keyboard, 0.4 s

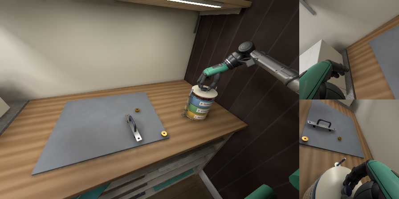R 317 269 491, 0 100 0, -97 0 23, 15, tips 15 31 124, 23 61 125, 6 61 125, -10 43 56, -22 42 51. L -437 147 116, 0 100 0, 52 0 -85, 96, tips 15 12 123, 21 -106 124, 4 -106 125, -13 -107 122, -28 -104 102. Base. Camera 460, 3 59 81, 100 -5 0

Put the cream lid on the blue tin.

R> d1 f4 e1 j2 x15
